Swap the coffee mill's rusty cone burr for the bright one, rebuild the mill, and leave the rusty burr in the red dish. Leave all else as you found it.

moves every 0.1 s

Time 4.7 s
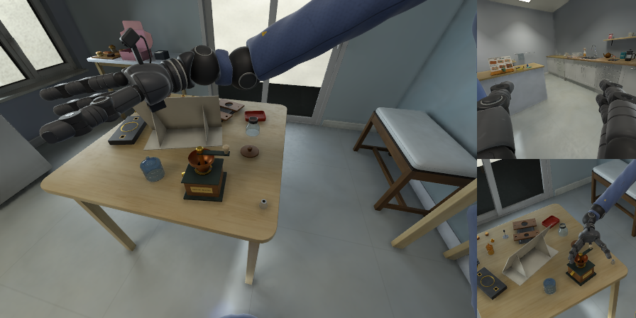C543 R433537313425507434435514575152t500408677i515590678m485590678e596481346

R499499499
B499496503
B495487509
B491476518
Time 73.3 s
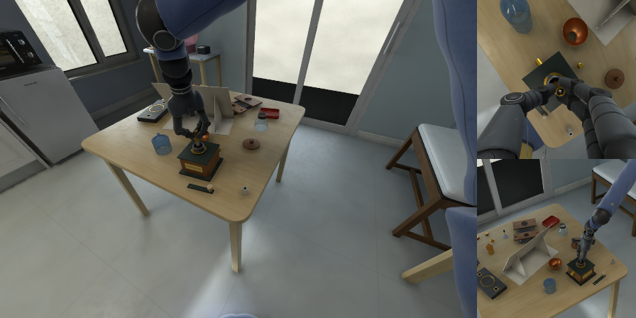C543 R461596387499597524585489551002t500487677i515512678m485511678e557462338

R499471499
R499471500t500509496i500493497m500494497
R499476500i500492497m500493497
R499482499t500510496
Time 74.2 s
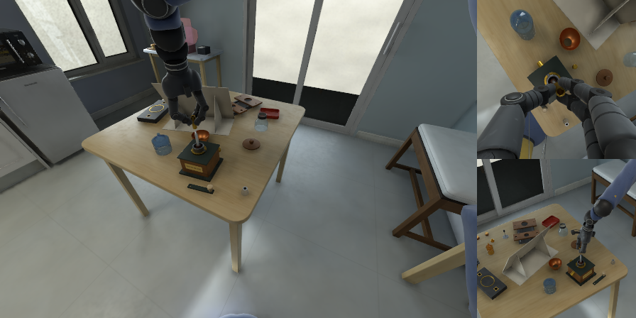C543 R461582388499597523585489551001t500488676i515512678m485511678e559456332

R500494498
R503491497500501499500
R511500494500502500500
R520515490500503500500
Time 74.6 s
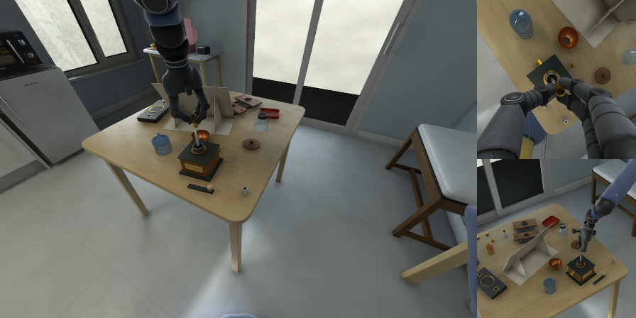C543 R463581387500597524586488549001t500488676i515512678m485511678e561456332

R527528488500504500500
R530534486500504500500e520512510
R531537484500503500500e520513510
R531536484500503500500e520514511
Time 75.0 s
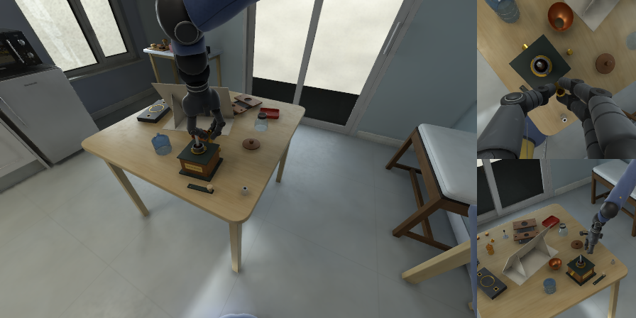C543 R476595381501597524589488545001t500488676i515512678m485511678e570460335

R532536485500504500500
R532537485499504500500
R531537485499504499500
R531536485500504499500
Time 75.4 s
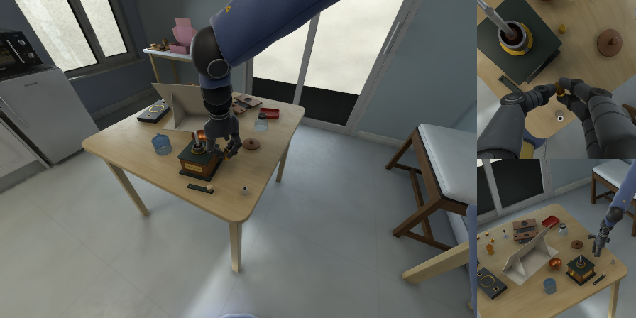C543 R490612375502597523591489539001t500488676i515512678m485511678e578467341

R527533486500503500500e515517510
R523530488500503500500
R514525493
R506522497
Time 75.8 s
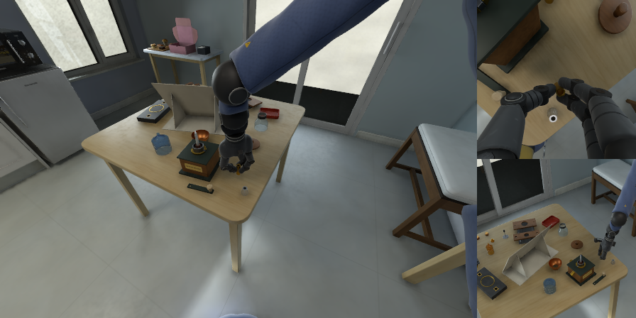C543 R500626370503597523593489536001t500488676i515512678m485511678e583474345

R500516499
R499510499
R499504499
hold
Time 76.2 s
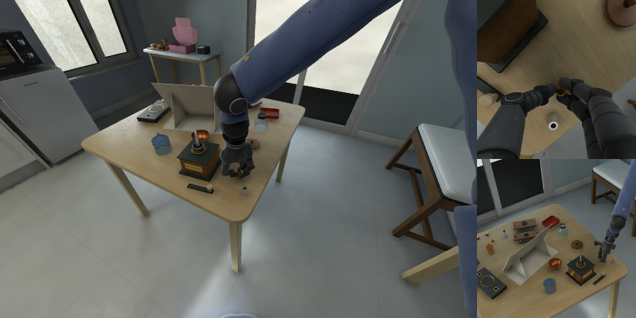C543 R501631370503597523593488536001t500488676i515512678m485510678e582478348

hold
hold
Rt500508496i500493497m500494497
R500500499t500503498i500497498m500499499
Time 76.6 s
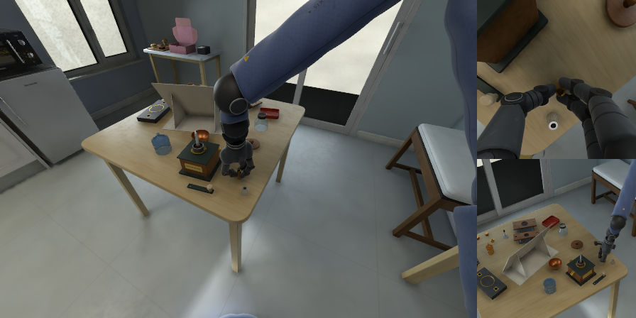C543 R501631370503597523593488536001t500488676i515512678m485510678e582478348

Rt500497500i500502500m500504500
Rt500495500i500503500m500505500
Rt500495501i500503501m500505501
Ri500503500m500504501
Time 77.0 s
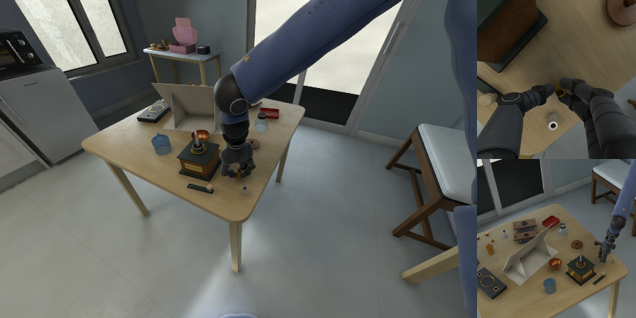C543 R501631370503597523593488536007t500485676i515514678m485514677e582478348

R499494499t500492500i500508500m500509501
R499485499t500487500i500513500m500513500e503491493
R499476499e506486489
R498469499e510484486
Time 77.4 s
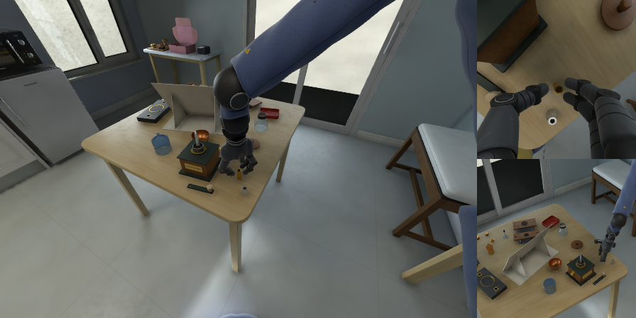C543 R501626370503597523593488536031t500472677i515525678m485526678e583474345

R492467503499498500500t500496500i500505500m500504500e507484486
R479468509498497501500t500490500i500511500m500511500e498487490
R469469514497496501500t500486500i500514500m500514500e490491495
R464471515497495501500e485494498
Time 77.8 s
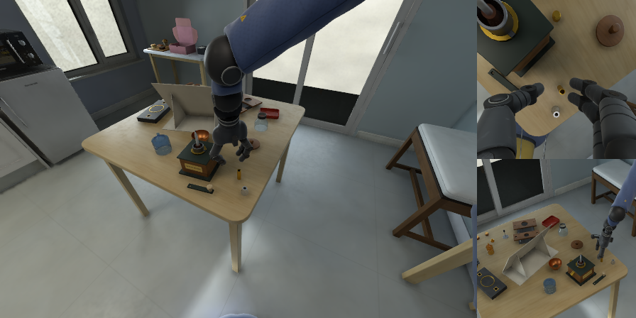C543 R493612374501598521591491540051t500463677i515536678m485536678e582467340

R462471516498495501500e483494499
R462471516498495502500e481495499
R463472516497495502500e481495499
R463472516497495502500
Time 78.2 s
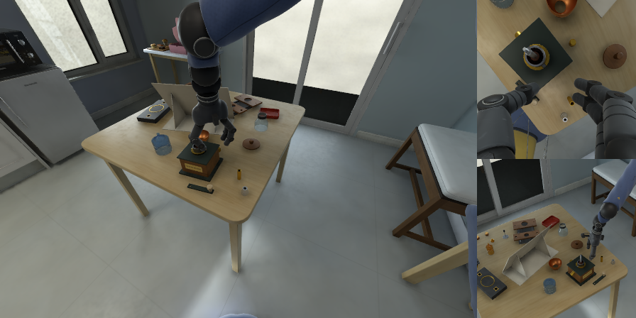C543 R477600381498599516588494547063t500456677i515542678m485542678e574464339

R465473515498496502500
R469476513499496501500
R476481509499497501500
R482486506499498501500
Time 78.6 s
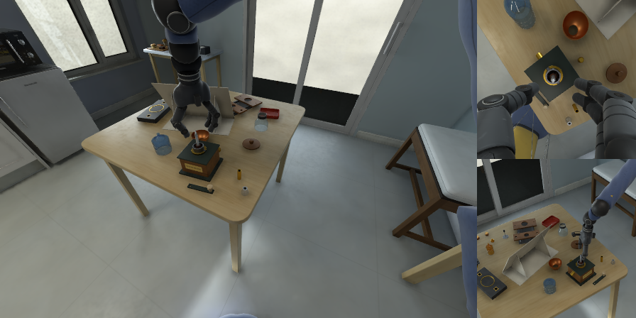C543 R464590387495599513585497552064t500456677i515542678m485542678e565463338

R490492504
R495496501
hold
hold
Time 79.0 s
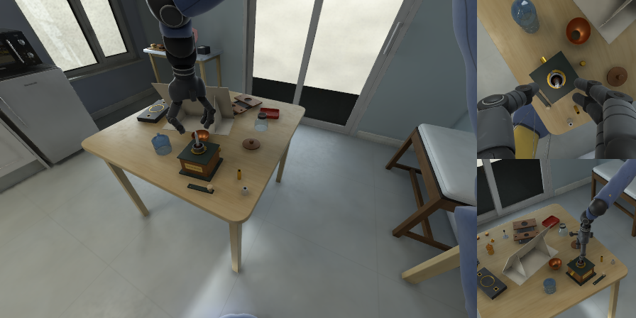C543 R461588388494599512585498553064t500456677i515542678m485542678e563462338

hold
R500508499
R500519499
R499529500
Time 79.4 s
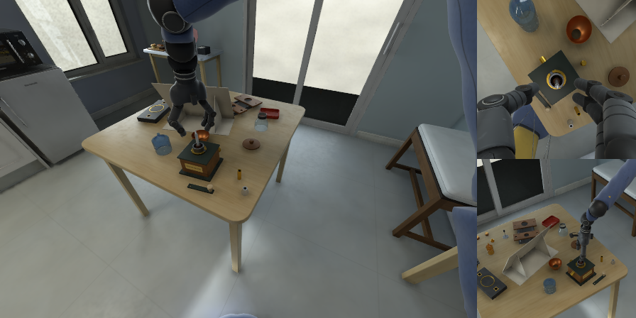C543 R462593388494599513585498553064t500456677i515542678m485542678e563465340

R498534500t500504500i500496500m500496500
R498534499t500504499i500497499m500497499e495518514
R499529498t500503500i500497500m500497500e496515512
R500522498t500505499i500496499m500497499e498513510
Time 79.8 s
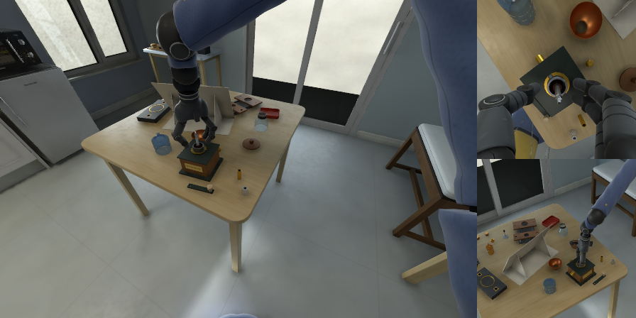C543 R461607388495599512585498553057t500459676i515539678m485539678e561472346

R499516499t500510498i500492499m500493499e499511509
R499508499t500502500i500498500m500498500e500507505
R499502499t500497501i500502501m500501501e501503503
Ri500504501e501502501
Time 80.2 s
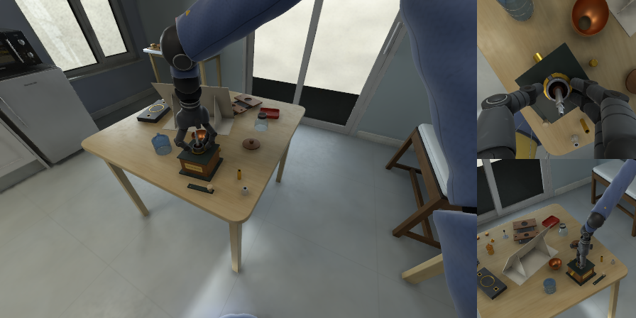C543 R461612388494599513585498553050t500464676i515536678m485536677e560474348

Rt500503500i500496500m500497500
Rt500505500m500495500
hold
Rt500505500i500495500m500495500
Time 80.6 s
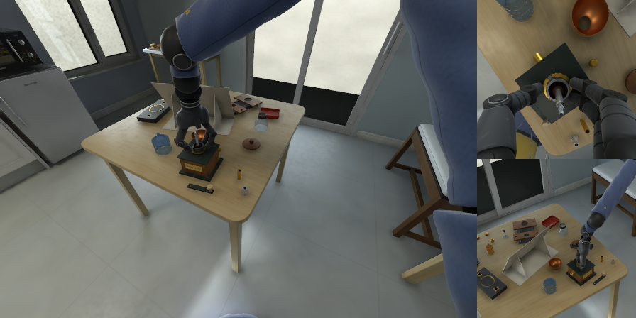C543 R461611388494599513585498553045t500466676i515533678m485533678e560474347

Rt500505500i500495500m500495500
Rt500505500
Rt500505500i500495500m500501500
Rt500502499i500498499m500497499
Rt500507497i500494498m500493498
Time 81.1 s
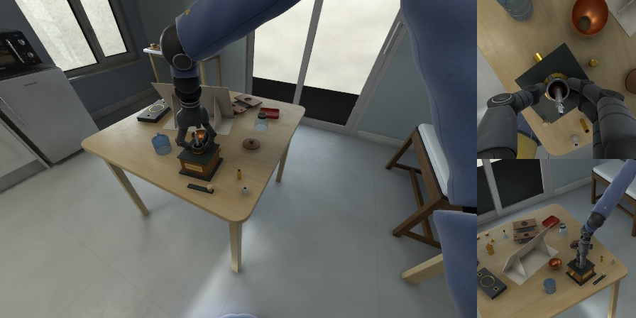C543 R461611388494599513585498553038t500470677i515529678m485532678e560474347

Rt500512496i500490497m500488497
R499498499t500513496i500489497m500487497
R499493499i500488497m500487497
R499487499
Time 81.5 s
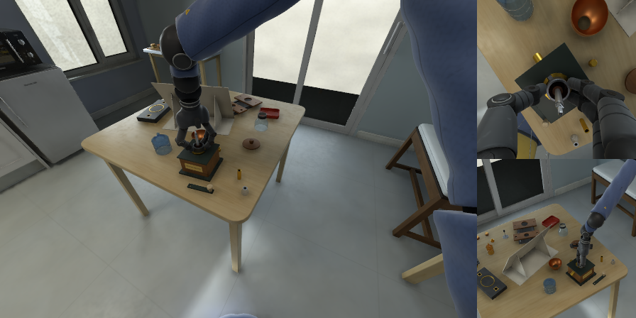C543 R461611388495599513585498553035t500472676i515529678m485530678e560474347

R499479499t500512496i500487496
R499474499t500513496
R499467499
R499463499
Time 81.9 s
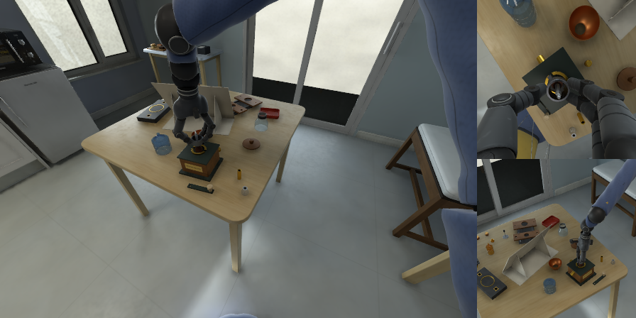C543 R461600388494599513585498553034t500472676i515528678m485529678e562468343

R499464499e504483487
R499469499e502486488
R499476499e502490491
R499484499e501495495
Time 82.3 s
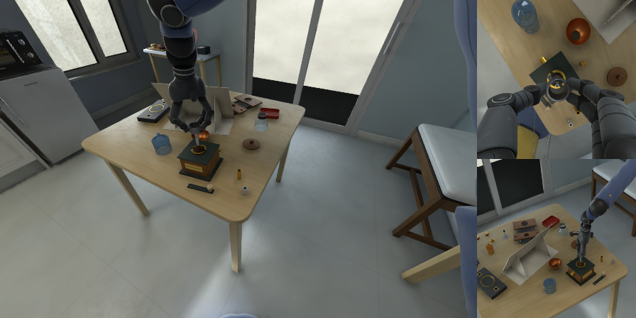C543 R461588388494599513585498553034t500472676i515528678m485529678e564462338

R499491499e500498498
Re500500501
hold
hold
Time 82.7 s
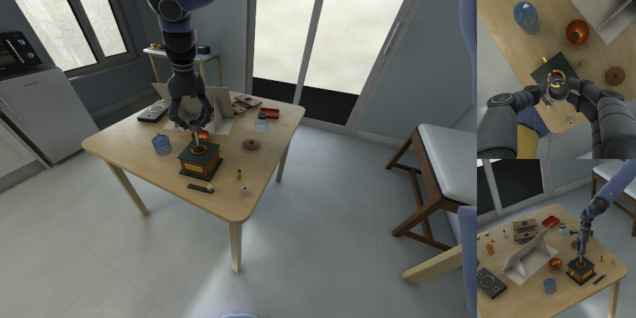C543 R461586388494599513585498553034t500472676i515528678m485529678e564461337

R501493499
R505488500
R516493500500501500500
R527504499500502500500
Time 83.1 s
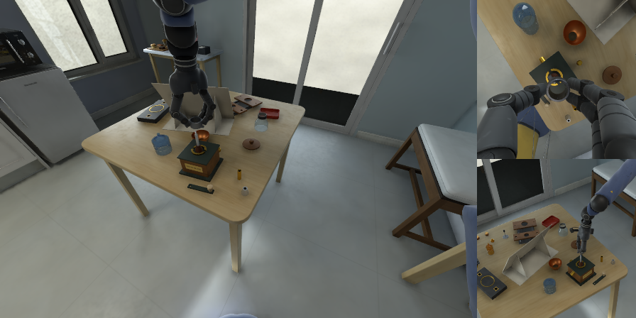C543 R465583388494599513585498552034t500472676i515528678m485529678e567460336

R537514500500503500500
R542519501500504500500e533509503
R544521500499504500500e533509502
R544521499499503499500
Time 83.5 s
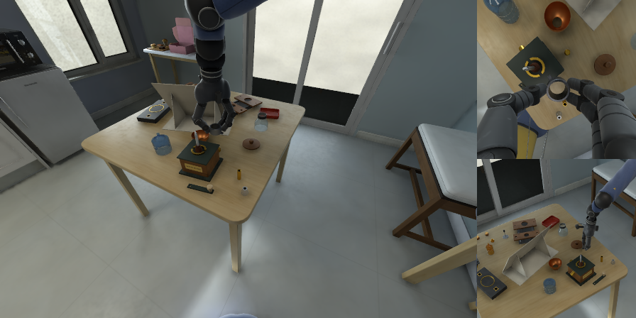C543 R482591389495599513588499548034t500472676i515528678m485529678e581463336

R543522499500503499500
R541523500500503499500
R536529501500503499500
R528537500500503500500e519521511
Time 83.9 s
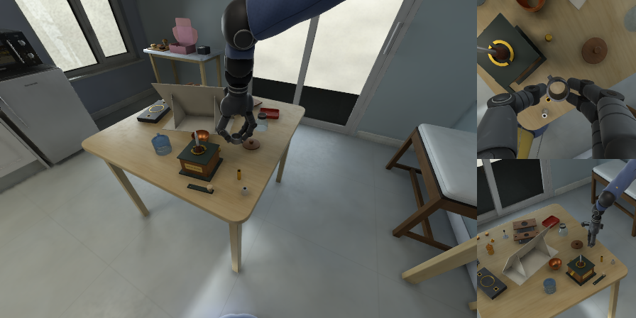C543 R500603389496599512590498544034t500472676i515528678m485529678e595469338

R517544499500503500500e508524516
R507546499500502499500e499526520
R501542499500502499500e494526520
R499536499e501532521
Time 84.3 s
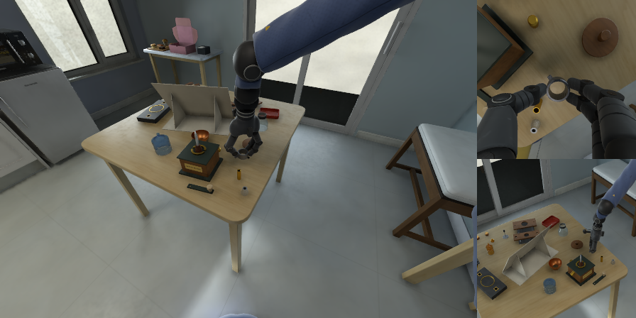C543 R505623389497599512591498540034t500472676i515528678m485529678e596479345

R499528499e508536521
R500522499e507529516
R499515499
R499509499
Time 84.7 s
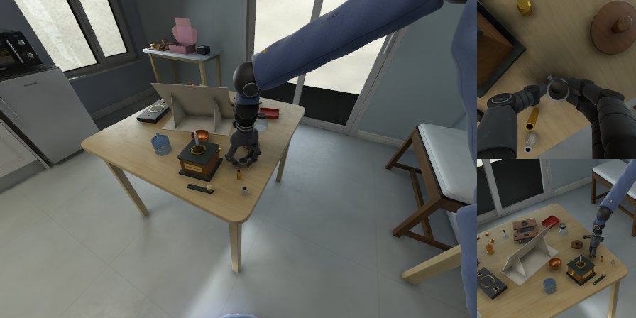C543 R505634389497599512592498540034t500472676i515528678m485529678e597490351

R499503499
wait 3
R499500499t500507498i500494499m500496499
Rt500499500i500499500m500499500
Rt500498500i500501500m500501500
Rt500498500i500503500m500503500
